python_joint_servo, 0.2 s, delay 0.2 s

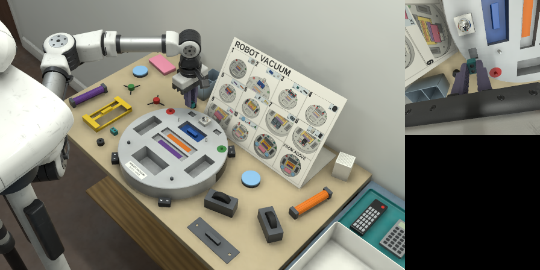R joints -45 97 90 97 84 90 47, 768 -29 907, 0 1 -100, -99 15 0, 15. Torso joints 605. Base. Camera -98 -742 1906, 55 42 -72, 61 -79 0
arm.servo_j([-0.790, 1.690, 1.563, 1.690, 1.460, 1.568, 0.819])
arm.gripper.move(0.015)
torso.move(0.605)
base.move(0.000, 0.000, 0.000)

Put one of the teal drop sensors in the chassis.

arm.servo_j([-0.783, 1.670, 1.586, 1.711, 1.479, 1.546, 0.794])
arm.gripper.move(0.007)
